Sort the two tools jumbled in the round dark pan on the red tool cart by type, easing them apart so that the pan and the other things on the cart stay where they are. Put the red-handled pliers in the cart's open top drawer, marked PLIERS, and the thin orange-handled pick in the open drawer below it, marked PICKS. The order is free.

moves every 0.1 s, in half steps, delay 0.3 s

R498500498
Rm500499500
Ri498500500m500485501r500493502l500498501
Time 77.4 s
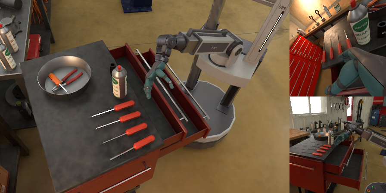C553 R529704413538538416412543480093t515490622i521603619m504605623r487605619l472601598e555685475

Ri496500500m500461494r500464501l501481507
Ri495500500m501442477r501442485l504457503
Rm502448466r503438464l509439482
Rm502470470r504461461l509451468
Ri499500500m501489483r503483471
Rm501497493r501496487l503492484
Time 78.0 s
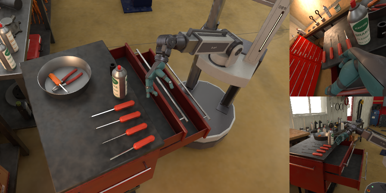C553 R529704413538538416412543480071t515490622i517603619m505548605r488548608l475559602e555685475

Rl502498494
R500498500r500500498
R500488500l501500498e502486502
R500472498e500472500
R498460498e500458498
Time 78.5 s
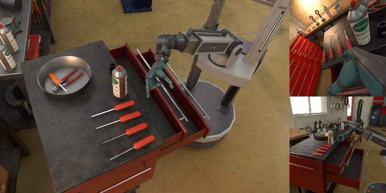C553 R529704413538538416412543480065t515490622i516603619m506537587r491532579l481532572e555685475

R498450498e498452498
R498446498e498446500
R500450498e500450500
R500454498e500454500
R498454500e500454500
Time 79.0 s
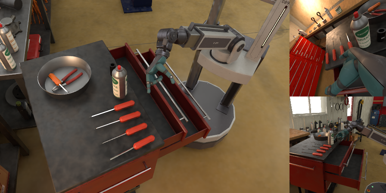C553 R529693413538538416412543480065t515490622i516603619m506537587r491532579l481532571e555674475

R498456500e500456500
R498456498e500454500
R498458498e500456500
R498454498e500452500
R500454498e500452500
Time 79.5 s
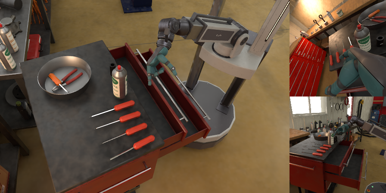C553 R529680413538538416412543480065t515490622i516603619m506537587r491532579l481532571e555662475

R500460498e502458500
R498470498e500468500
R498484498
hold
hold
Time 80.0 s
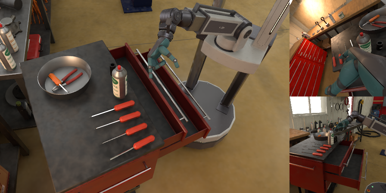C553 R529670413538538416412543480065t515490622i516603619m506536587r491532579l481532571e555652475

hold
hold
R496500503503502506500t500503500i500498501
R493498507508502511500t500506500i500495502
R489498510510504517500t500509500i500492502
R485498510513506520500t500510500i499490502
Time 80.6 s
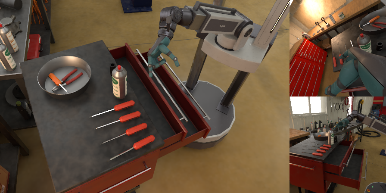C553 R529669413538538416412543480065t515490622i516603619m506536587r491532579l481532571e555650475

R482498515518506526500t500511500i499490502
R478498517521508531500t500511500i500495501
R477498519521508533500t500511500i500495501
R477500519521508531500t500509500i500494501
R473502522521508531500t500506500i500491501
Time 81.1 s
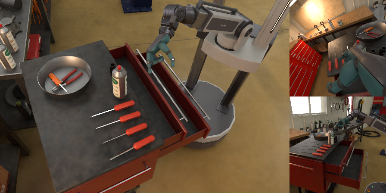C553 R526669416528552419406531487047t515502622i515592621m506536587r491532579l481532571e558648475

R471502524519508534500t500504500i500490501
R469502525519506534500t500504500
R469504525521506533500t500504500
R465506527521508533500t500505500i500499500
R462508530519508534500t500499500i500497500
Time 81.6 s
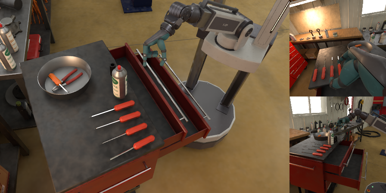C553 R518670424502572431400500497028t515515622i515580623m507536587r491532579l481532571e563647475

R456510532519506534500t500499500i500496500
R452514533521506533500t500501500
R447516536521506533500t500503500
R441518539521504533500
R429520540521502533500
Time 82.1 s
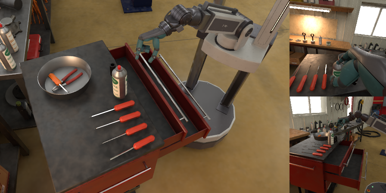C553 R507672432475580446405470500023t515518622i515575623m507536587r491532579l481532571e564652476

R419524540521502531500
R406528538520500529500
R400530532520498525500
R394532525517498522500
R392534519517496518500
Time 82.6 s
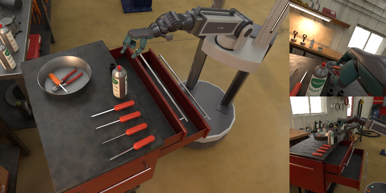C553 R488677443451578462417445493019t515520622i515574623m507536587r491532579l481532571e554662480

R391532512516494512500
R388532508515494508500
R389530500515492506500
R390532495514492502500
R390528491514492500500
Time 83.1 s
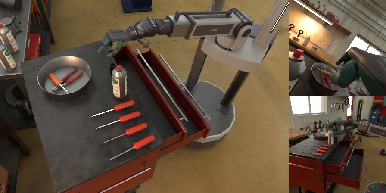C553 R461685449440575472427435480019t515520622i515574623m507536587r491532579l481532571e529671482

R391528485514492498500
R396526482512492496500
R405524483509494495500
R417522484509494495500
R431518484509494495500
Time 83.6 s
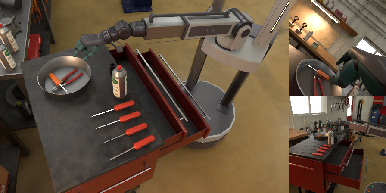C553 R432693448442578478429438466019t515520622i515574623m507536587r491532579l481532571e500674480

R443514486507496495500
R458508490506496497500
R479504495502498498500
R493500497
hold
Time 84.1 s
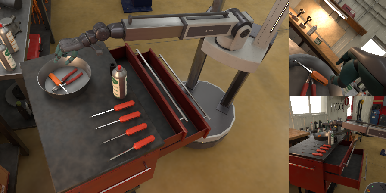C553 R413698445447583482428444458019t515520622i515574623m507536587r491532579l481532571e481674477

hold
hold
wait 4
R495516495502498500500
R491536491506498501500
R484554490508498501500
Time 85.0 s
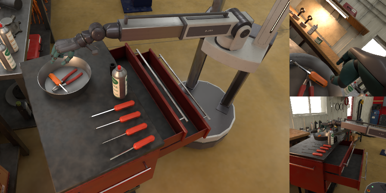C553 R412698445447583482428445457019t515520622i515574623m507536587r491532579l481532571e480674477

R480562491508498499500
R479560491506498499500
R479554491504498499500
R481546493
R481538495
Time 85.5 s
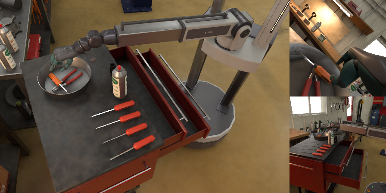C553 R408711443448584485429448453019t515520622i515574623m507536587r491532579l481532571e476684474

R485532494
R487526496
R491520495
R493514497
hold
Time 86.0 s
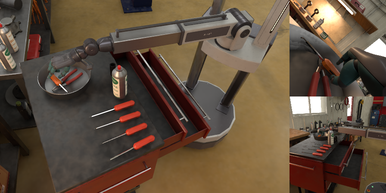C553 R403721442448584486429448452019t515520622i515574623m507536587r491532579l481532571e471692473

R498504498
hold
hold
Rt500499500i500493499
Rt500503500i500490499
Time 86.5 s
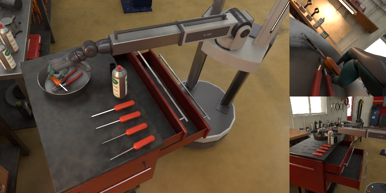C553 R402723441448584486429448452017t515522622i515574623m507536587r491532579l481532571e470694473

hold
Rt500499500i500501500
Rt501505499i501495499m500499498r500499498l501500499
Rt502511497i502489498m500498496r500499496l502499496
Rt502514496i502485497m500498496
Rm500498496r500499496l502499496
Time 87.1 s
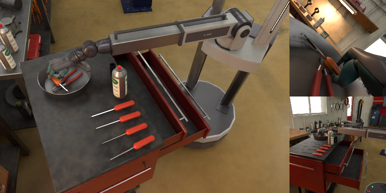C553 R402723441448584486429448452014t515523622i515569623m507536587r491532579l481532571e470694473

Rm500498496r500499496l502499496
Rt501511497m500498496r500499496l501499496
Rm500499496r500499496l501499496
R500492498m500499496r500499496l501500496
R502482498t501512497i501489498m500499496r500499496
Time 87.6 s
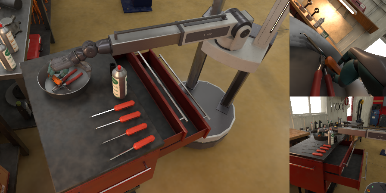C553 R402723441448584486429448452007t515527621i516564622m507534581r492530574l483531565e470694473

R502468500m500499496r500499496l501500498
R502460500t502513497m500499496r500499496l500500498
R504450499t502515496i502487497m500500496r500500496
R506442499t502517496i502486497r500500496l500501499
R508436501
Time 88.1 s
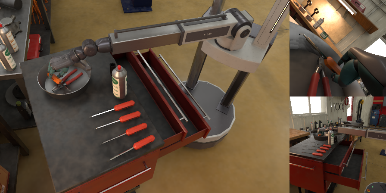C553 R402719441448584486429448452006t515526621i516563622m507532575r492529569l484530559e470689473

R508434503t501517495m500501498r500500497l500501499
R508440503
R506452501
R504474499
R502490498
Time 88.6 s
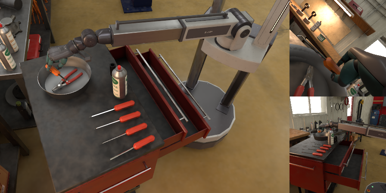C553 R404703442448584486429448452006t515526622i516562622m507532571r492529565l483531557e472675473

hold
hold
hold
R502490500e502490500
R502474500e502474500
R500456498i502489497r500500498e500456500
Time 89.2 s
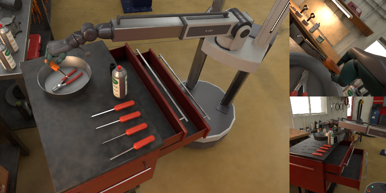C553 R404698442448584486429448452007t515526622i516562622m507533570r492529564l483531556e472672473

R500448498e498448500
R500444498t502519494e498446500
R502448500e500448500
R502452498e500452500
R500462498e502460498
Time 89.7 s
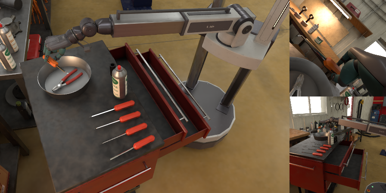C553 R404690442448584486429448452006t515527622i516563622m507533570r492529564l483531556e472664473

R500478498t502516495i502486497e500476500
hold
hold
hold
hold
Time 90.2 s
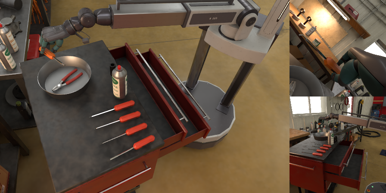C553 R405680442448584486429448452006t515528622i516564623m507533570r492529564l483531556e472653473

R504496497
R518490487496500501500
R538482472492502501500
R557476460486504502500
R570474452484504502500
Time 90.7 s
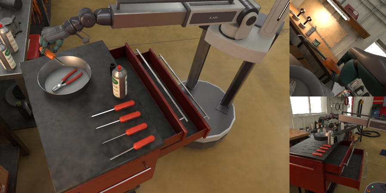C553 R405679442448584486429448452006t516527622i516563622m507533570r492529564l483531556e474653473

R583476446482504503500
R591476443480506503500
R597480442480506501500
R599482442480506499500
R601488441479504497500
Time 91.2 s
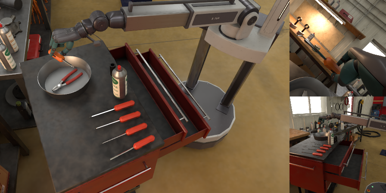C553 R422673430446580476429441462006t516527622i516563622m507533570r492529564l483531556e493652464

R599492444479504497500
R602496447481506495500
R602502449483506492500
R604506451483504492500
R605512455483504492500
